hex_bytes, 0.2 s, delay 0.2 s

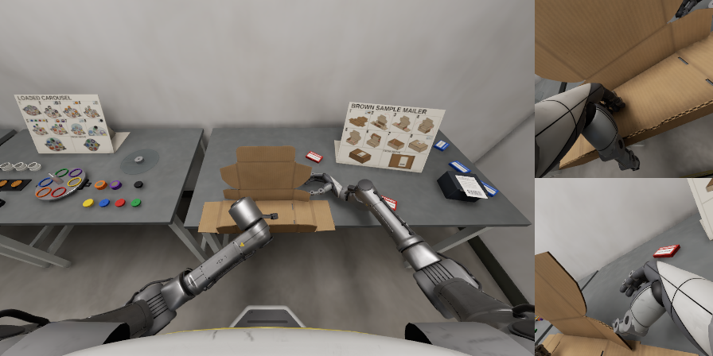R 176 670 519, -95 32 -1, -1 0 100, 53, tips 13 17 134, 25 85 135, 7 86 135, -11 86 131. L -61 696 349, 2 99 -16, 16 -16 -97, 95, tips 10 5 133, 25 -107 135, 6 -106 135, -11 -107 132. Base. Head 0 50. Camera 722, 0 76 64, 100 0 0

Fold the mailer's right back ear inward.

87475291C8008008007C88008008008008008008008008008008008008008047FF800800800083800800800800800800800800800800800800800800800800800
